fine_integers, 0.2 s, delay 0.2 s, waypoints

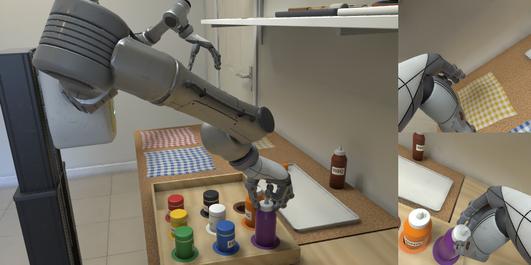R 454 -441 146, 2 17 -98, 99 -17 -1, 25, tips 15 29 134, 26 70 135, 6 70 135, -11 47 60. L 514 290 373, 0 0 -100, -100 0 0, 104, tips 9 10 133, 25 -112 135, 6 -113 135, -11 -113 131. Base. Camera 135 -1095 568, 23 92 -32, 97 -26 -4
45446,-44082,14646,-23071,-19405,-1937,2505,1502,2891,13394,2600,6992,13546,642,7041,13531,-1075,4684,6019,51352,29038,37271,22210,-22198,-28,10370,877,991,13309,2491,-11246,13485,650,-11256,13531,-1137,-11311,13133,0,0,0

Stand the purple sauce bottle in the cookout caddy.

45476,-44101,14336,-23141,-19464,-1985,1126,1402,5391,12594,2388,5708,13154,657,5849,13028,-1073,4690,6017,51330,29082,37273,22214,-22196,-12,10370,877,991,13309,2491,-11246,13485,650,-11256,13531,-1137,-11311,13133,68,-14,0
